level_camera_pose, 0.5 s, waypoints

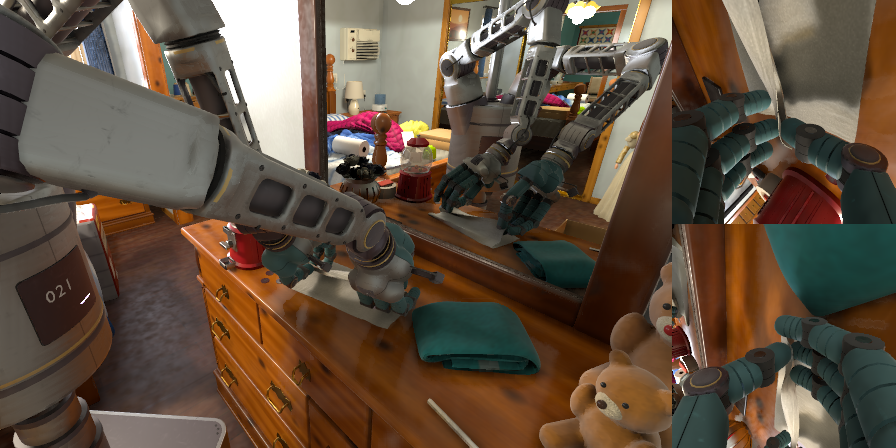R 147 493 713, 34 74 57, -40 67 -62, 0, tips 0 -6 227, 37 2 230, 0 20 237, -37 21 234. L -77 522 853, 21 73 65, -56 63 -54, 0, tips 0 9 228, 37 -28 235, 0 -16 231, -37 -27 235. Camera 562, 0 42 91, 100 1 0
R537623428534574557460567438000t500500500i500500500m500500500r500500500 L481630463521573565444563446000t500500500i500500500m500500500r500500500

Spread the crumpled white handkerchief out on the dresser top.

R534627424535573559460569439000t500506497i500506503m500492497 L479633460522572566444565448000t500490495m500515493
